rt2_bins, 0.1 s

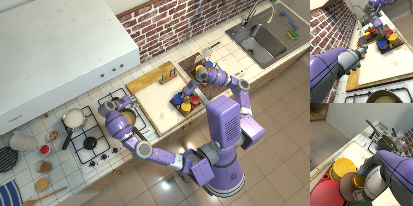R 475 -96 145, 0 0 -100, -9 100 0, 38, tips 14 20 124, 24 73 125, 7 73 125, -10 41 64. L 558 333 300, 0 -10 -100, -31 95 -9, 0, tips 65 -95 80, 23 -80 105, 5 -84 111, -13 -79 106. Base. Camera 96 435 1411, 33 -21 -92, -53 -85 1

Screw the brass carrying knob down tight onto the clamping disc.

0 128 128 129 130 127 145 174 128 131 128 128 123 128 128 125 128 128 128 128 128 128 128 128 128 128 255 128 128 128 128 128 128 128 128 128 128 128 128 128 128 128
